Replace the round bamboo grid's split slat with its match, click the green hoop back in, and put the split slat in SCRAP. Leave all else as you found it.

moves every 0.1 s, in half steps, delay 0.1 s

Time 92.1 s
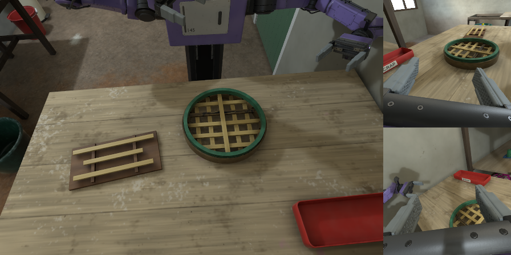C559 R497588396582516445443509418094e378600461 L610636388422513439444527578094e633643502

hold
R496510489512502494500
R487526473532504481500
R477548450556508465500
R469568432575510449500
R462582420588514438500
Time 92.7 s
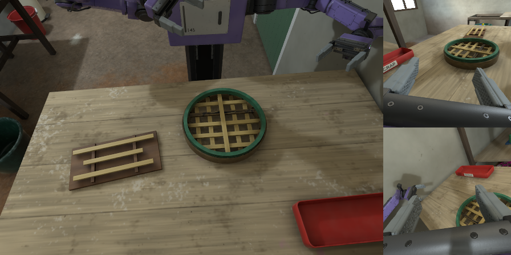C559 R494595390583517446445540427094e377603459 L610636388422513439444527578094e633643502

R462588417595516433500
R462586420594518430500
R463584425591520431500
R465580429588524428500
R469576432588528428500
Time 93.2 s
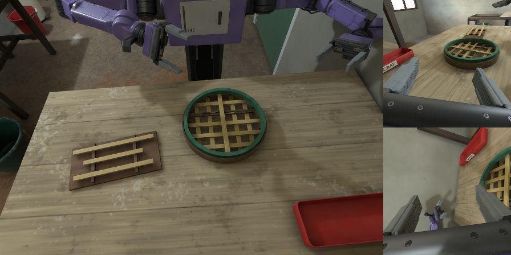C559 R487613373583512446476596484094e376610456 L610636388422513439444527578094e633643502

R477570438588532428500 L492500497499500502500
R482562444587536430500 L483504490498498503500
R485554449587540430500 L461508479497496508500
R489548454587546430500 L439512465493492512500
R493540462586550432500e555414469 L419514455492490517500
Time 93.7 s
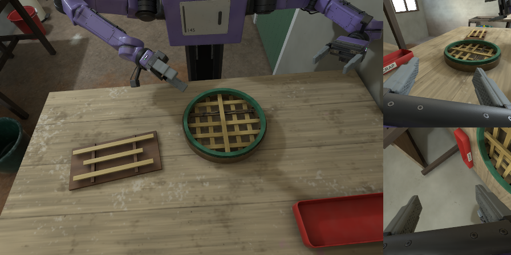C559 R483626361572511432532583547094e382598451 L604637385423509437441526576094e633643501

R497534470582554434500 L407518451491488518500
R500528477579558434500 L400518450494486518500
R499524484576562434500 L396514452498486516500
R499520492573568432500 L392512454502486511500
R495518496569572431500e570436487 L389510455506484509500
